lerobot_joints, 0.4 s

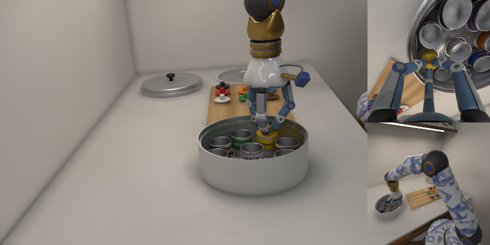R joints -31 32 0 92 -1 56 21, 482 258 64, 0 -1 -100, 98 18 0, 14, tips 0 -14 146, 13 8 146, -14 8 147. Torso joints 458. Base. Camera 547 1025 388, 13 -92 -37, -99 -10 -10
{"j1.pos": -31.1, "j2.pos": 31.7, "j3.pos": 0.5, "j4.pos": 92.4, "j5.pos": -0.5, "j6.pos": 56.2, "j7.pos": 21.3, "grip.pos": 10, "thumb_x.pos": 0.0, "thumb_y.pos": -13.7, "thumb_z.pos": 146.5, "index_x.pos": 12.7, "index_y.pos": 7.9, "index_z.pos": 146.1, "middle_x.pos": -13.6, "middle_y.pos": 8.4, "middle_z.pos": 146.5, "t1.pos": 458.5, "forward.pos": 0.0, "left.pos": 0.0, "turn_left.pos": 0.0}

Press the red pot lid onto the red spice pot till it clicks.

{"j1.pos": -30.0, "j2.pos": 29.1, "j3.pos": 0.4, "j4.pos": 91.6, "j5.pos": -0.4, "j6.pos": 59.6, "j7.pos": 20.2, "grip.pos": 20, "thumb_x.pos": 0.0, "thumb_y.pos": -22.3, "thumb_z.pos": 146.4, "index_x.pos": 19.8, "index_y.pos": 11.8, "index_z.pos": 146.1, "middle_x.pos": -19.0, "middle_y.pos": 11.3, "middle_z.pos": 146.4, "t1.pos": 458.5, "forward.pos": 0.0, "left.pos": 0.1, "turn_left.pos": 0.0}
